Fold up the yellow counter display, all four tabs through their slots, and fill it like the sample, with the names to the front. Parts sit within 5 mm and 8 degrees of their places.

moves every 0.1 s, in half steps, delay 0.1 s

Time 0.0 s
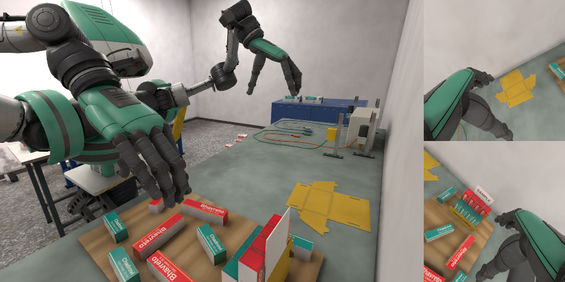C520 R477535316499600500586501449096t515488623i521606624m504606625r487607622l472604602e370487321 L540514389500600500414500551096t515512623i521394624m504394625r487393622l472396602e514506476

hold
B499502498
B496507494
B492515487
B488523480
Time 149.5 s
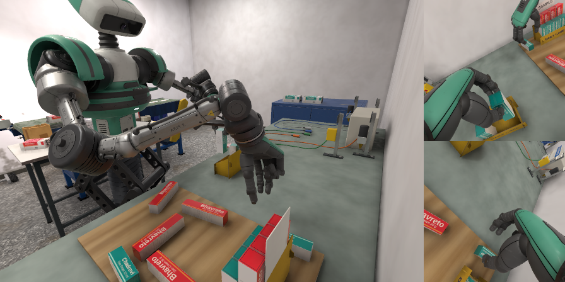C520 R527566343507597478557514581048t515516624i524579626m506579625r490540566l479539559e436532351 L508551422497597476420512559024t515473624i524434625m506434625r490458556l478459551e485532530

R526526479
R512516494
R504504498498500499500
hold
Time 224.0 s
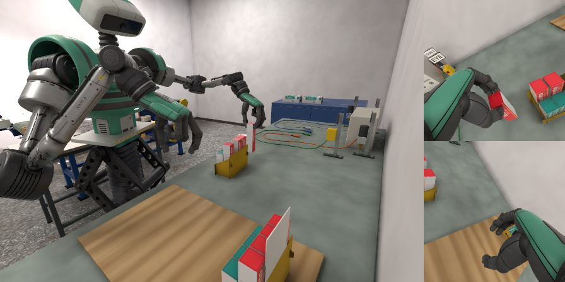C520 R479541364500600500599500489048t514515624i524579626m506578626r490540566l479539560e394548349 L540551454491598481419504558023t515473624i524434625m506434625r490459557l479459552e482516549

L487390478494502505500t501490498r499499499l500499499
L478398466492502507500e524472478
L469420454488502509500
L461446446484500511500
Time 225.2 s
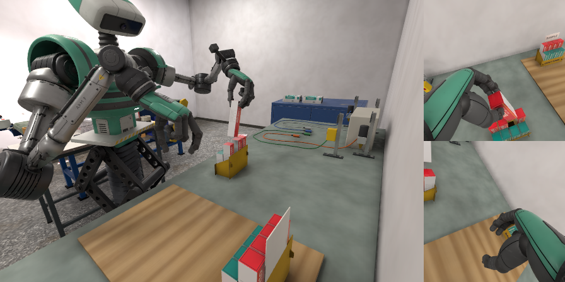C520 R479541363500600500599500489048t514515624i524579626m506578626r490540566l479539560e394548349 L522529428475588460418503558023t515473624i524434625m506434625r490458556l478458551e489517538

L500500500
hold
L499502502
L499506504497498500500
L497510508494496501500
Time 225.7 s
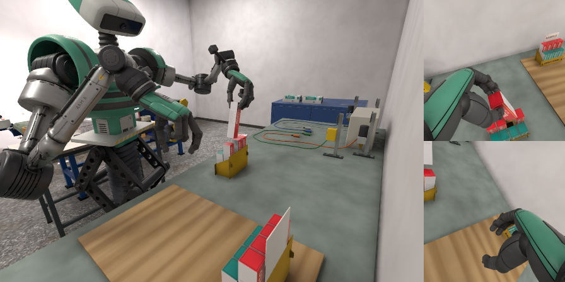C520 R479541363500600500599500489048t514515624i524579626m506578626r490540566l479539560e394548349 L522529428475588460418503558023t515473624i524434625m506434625r490458556l478458551e489517538

L498512506
L499512504
L502508501503500500500
L502504501504500498500
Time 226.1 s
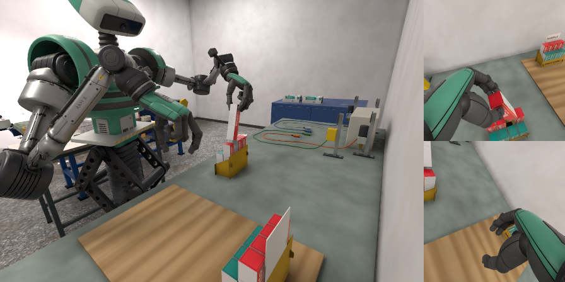C520 R479541364500600500599500489048t514515624i524579626m506578626r490540566l479539560e394548349 L521532429475587458417504556023t515473624i524434625m506434625r490458556l478458551e488518540

L501498498508500493500
L495498496512500491500
L490498490513500490500
L489502484516500489500
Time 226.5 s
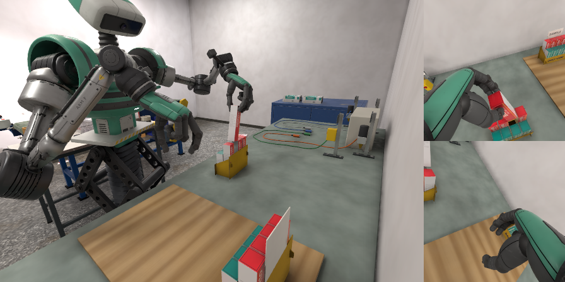C520 R479541364500600500599500489048t514515624i524579626m506578626r490540566l479539560e394548349 L521532429479591463418504557023t515473624i524434625m506434625r490458556l478458551e489517538

L487506480516500489500
L487510480516500489500e516488472
L486518482516500489500
L488520483513500490500
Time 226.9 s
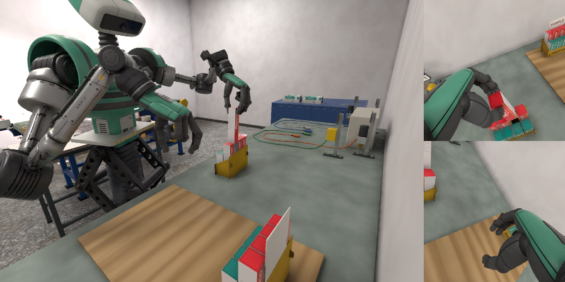C520 R479541363500600500599500489048t514515624i524579626m506578626r490540566l479539560e394548349 L519534425487595474418504557023t515473624i524434625m506434625r490458556l478458551e492515532

L491518488509500492500
L495514494
L498510499
hold
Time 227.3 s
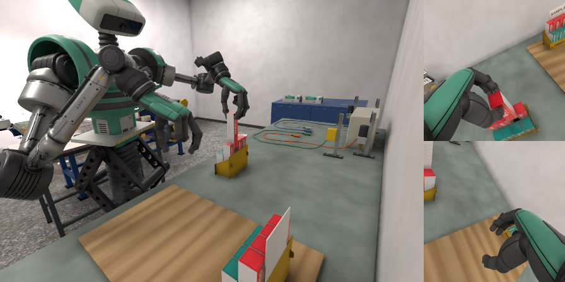C520 R479541363500600500599500489048t514515624i524579626m506578626r490540566l479539560e394548349 L518538423491597479418505557023t515473624i524434625m506434625r490458556l478458551e493516530

L499500502
hold
hold
L500504500
L500512503
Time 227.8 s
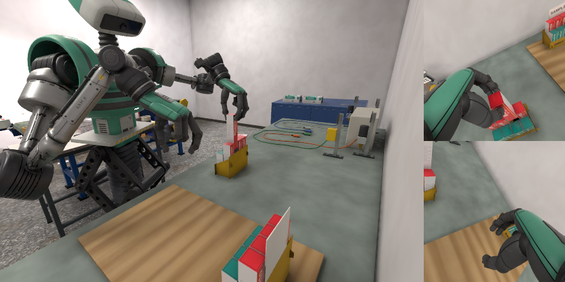C520 R479541363500600500599500489048t514515624i524579626m506578626r490540566l479539560e394548349 L517538423491597479418505557023t515473624i524434625m506434625r490458556l478458551e493516530

L500518503
L500520500
L498514499
hold
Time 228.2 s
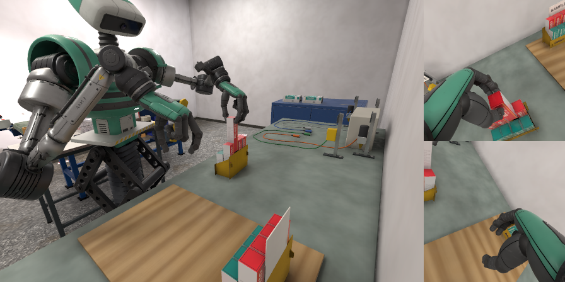C520 R479541364500600500599500489048t514515624i524579626m506578626r490540566l479539560e394548349 L518542424491597479418505557023t515473624i524434625m506434625r490458556l478458551e492518531

hold
hold
L502516501
L502534501
L500552500
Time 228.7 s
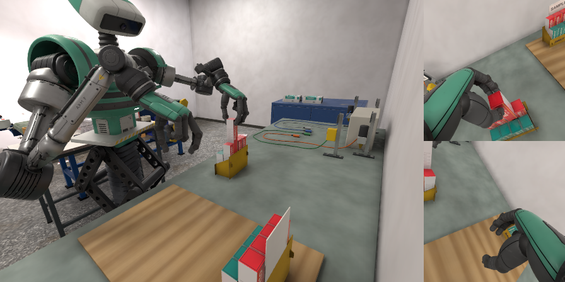C520 R479541363500600500599500489048t514515624i524579626m506578626r490540566l479539560e394548349 L518544424491597479418505557023t515473624i524434625m506434625r490458556l478458551e491519531

L500558500t502490498m500504499r500499500
L500556500
L500550500
L500540500e495508504
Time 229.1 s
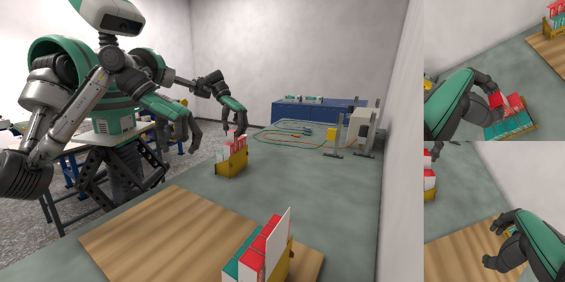C520 R479541363500600500599500489048t514515624i524579626m506578626r490540566l479539560e394548349 L518556424491597479418505557023t516473624i524434625m507434625r490457556l478458551e489524532

L500532500
L500522500
L499518502t501492498i499504499m499503499
Lt500497500i500501500m500501500
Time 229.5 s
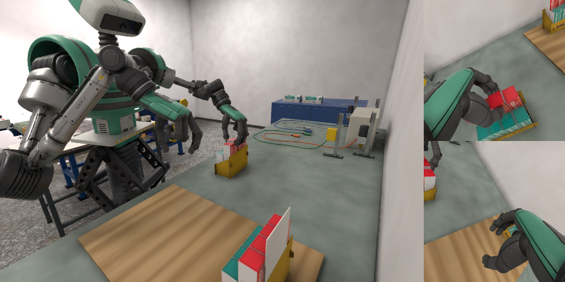C520 R479541363500600500599500489048t514515624i524579626m506578626r490540566l479539560e394548349 L517562424491597479418505558023t516473624i524434625m507434625r490457556l478458551e488525532

Lt500501500i500499500m500499500
L500496500t500501500i500499500
Lt500502500i500498500m500498500
L500494500t500502500i500498500m500497500
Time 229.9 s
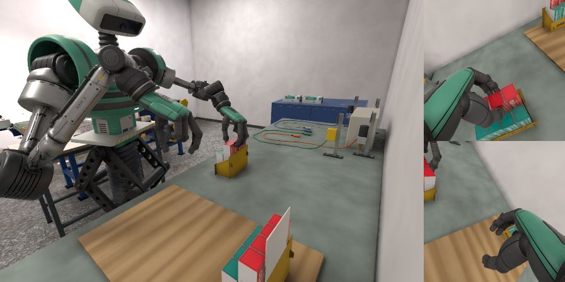C520 R479541363500600500599500489048t514515624i524579626m506578626r490540566l479539560e394548349 L517562424491597479418505557027t515475624i524433626m507433625r490457556l478458551e488525533

L500490500t500503500i500496500m500496500
L500476500r500501502l500501502
L500460500r500503504
L499448502t500506500i500494500m500494500r500502506l501502506
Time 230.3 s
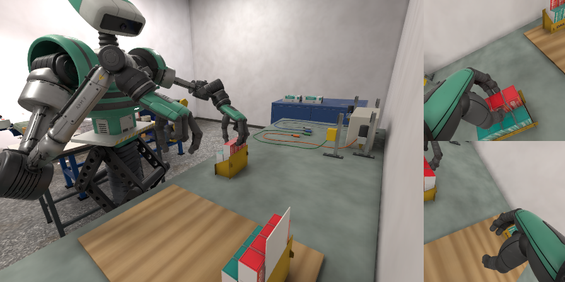C520 R479541363500600500599500489048t514515624i524579626m506578626r490540566l479539560e394548349 L518559424491597479418505557033t515477624i524429626m507429625r490458557l478459552e489524532

L499442504t500507500i500493500m500493500r500501504l500501503
L502426517
L503414532r500500502l501501503
L503418550
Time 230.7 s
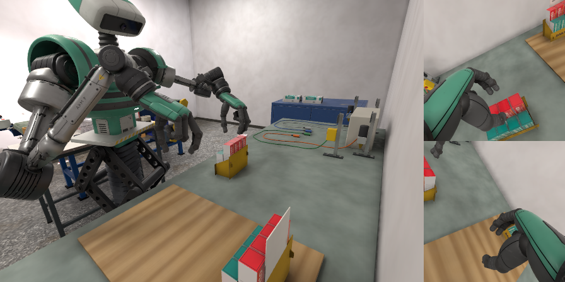C520 R479541363500600500599500489048t514515624i524579626m506578626r490540566l479539560e394548349 L518546426491597478418505557046t515484624i524422626m507422625r490460562l478460556e490518534

L502434557r500500502
L503452552502500501500r500500502l500500502e489468542
L503466540r500500502
L502482521
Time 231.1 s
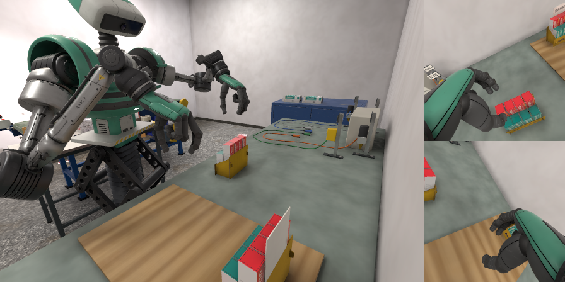C520 R479541364500600500599500489048t514515624i524579626m506578626r490540566l479539560e394548349 L519533437491597479418505557047t515484624i524422626m507422625r490460565l479461559e488512542

hold
hold
hold
hold
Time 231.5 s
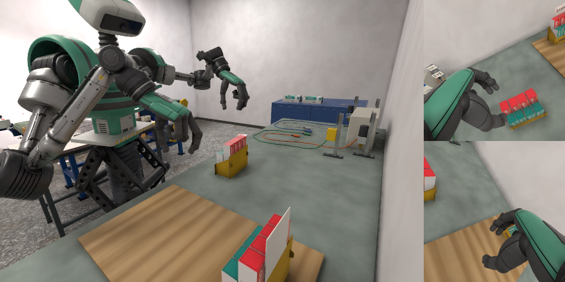C520 R479541363500600500599500489048t514515624i524579626m506578626r490540566l479539560e394548349 L519532438491597479418504557047t515484624i524422626m507422625r490460566l478461560e488512543

hold
hold
hold
hold
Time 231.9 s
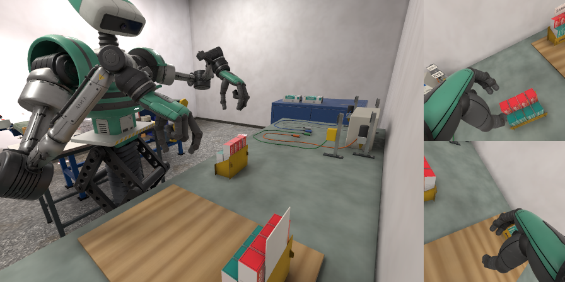C520 R479541364500600500599500489048t514515624i524579626m506578626r490540566l479539560e394548349 L519532438491597479418504557047t515484624i524422626m507422625r490460566l478461560e488512543

hold
hold
hold
hold
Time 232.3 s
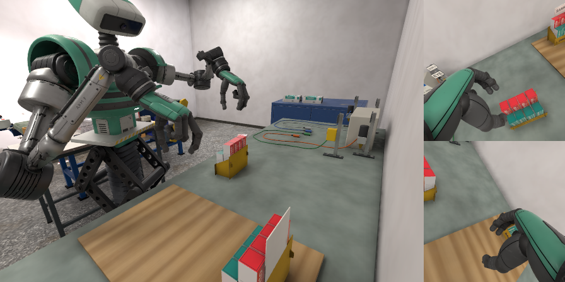C520 R479541363500600500599500489048t514515624i524579626m506578626r490540566l479539560e394548349 L519532438491597479418504557047t515484624i524422626m507422625r490460566l478461560e488512543

done
